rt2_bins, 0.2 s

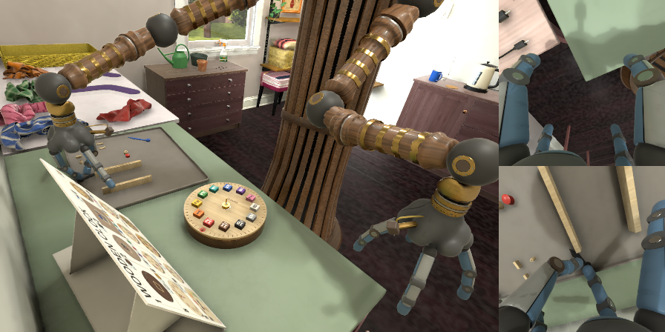R 770 -518 33, -7 0 -100, 100 -1 -7, 5, tips 0 -10 179, 145 0 159, 2 14 180, -144 0 159. L 629 438 106, 0 0 -100, 0 -100 0, 195, tips 0 110 179, 110 0 179, 0 -110 179, -110 0 179. Base. Camera 1187 284 603, -76 -37 -54, -50 86 10

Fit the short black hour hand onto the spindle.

0 125 125 128 128 128 128 240 128 128 128 128 128 128 125 124 127 128 128 128 128 128 128 128 128 128 0 128 128 128 128 128 128 128 128 128 128 128 128 128 128 128
